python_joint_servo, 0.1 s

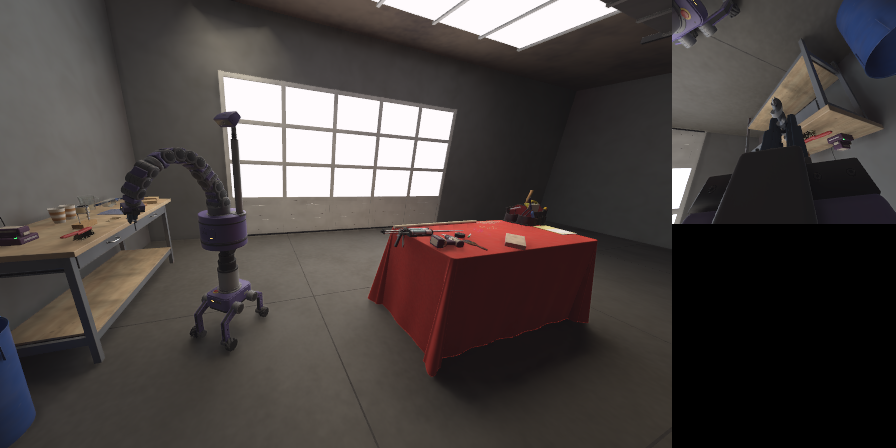R joints -5 12 4 21 -39 23 -60, 538 -130 213, -10 -50 -86, 98 -19 -1, 11. Torso joints 172. Base. Camera 1355 1384 624, -91 -29 -28, -32 95 5
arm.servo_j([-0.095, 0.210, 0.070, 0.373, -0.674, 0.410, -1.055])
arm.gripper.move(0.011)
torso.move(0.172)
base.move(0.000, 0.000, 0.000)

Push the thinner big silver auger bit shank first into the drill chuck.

arm.servo_j([-0.094, 0.210, 0.071, 0.373, -0.675, 0.409, -1.056])
arm.gripper.move(0.000)
base.move(-0.020, 0.052, 0.096)
